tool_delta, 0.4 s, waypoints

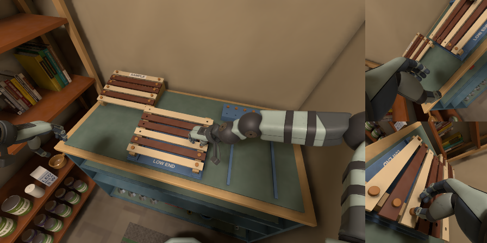R 62 559 377, 5 97 23, -86 -7 50, 20, tips 13 23 104, 20 55 105, 6 55 105, -8 34 55. L -379 414 266, 1 100 1, -34 1 -94, 45, tips 13 -11 104, 18 -68 105, 3 -68 106, -11 -68 102. Base. Head 0 49. Camera 672, 0 75 66, 100 0 0

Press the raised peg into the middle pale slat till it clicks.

R473480485502502510505t499498500i500502500m500502500r500500499 L499498501500500500501t500500500i500500500m500500500r500500500 B500500500 E500499
